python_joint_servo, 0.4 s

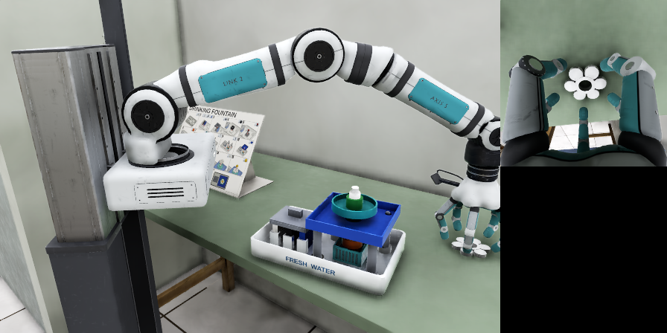R joints 4 67 54 0 60 15, 768 -47 33, 0 0 -100, 95 -32 0, 90, tips 0 -53 147, 50 -16 146, 31 43 146, -31 43 147, -51 -16 146. Torso joints 689. Base. Camera 253 -804 506, 1 94 -34, 100 -2 -4
arm.servo_j([0.065, 1.166, 0.938, -0.004, 1.039, 0.258])
arm.gripper.move(0.090)
arm.move_thumb(0.000, -0.053, 0.147)
arm.move_index(0.050, -0.016, 0.146)
arm.move_middle(0.031, 0.043, 0.146)
arm.move_ring(-0.031, 0.043, 0.147)
arm.move_little(-0.051, -0.016, 0.146)
torso.move(0.689)
base.move(0.000, 0.000, 0.000)

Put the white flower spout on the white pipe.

arm.servo_j([0.066, 1.193, 0.919, -0.004, 1.029, 0.257])
arm.move_index(0.051, -0.017, 0.147)
arm.move_ring(-0.032, 0.043, 0.147)
arm.move_little(-0.051, -0.017, 0.146)
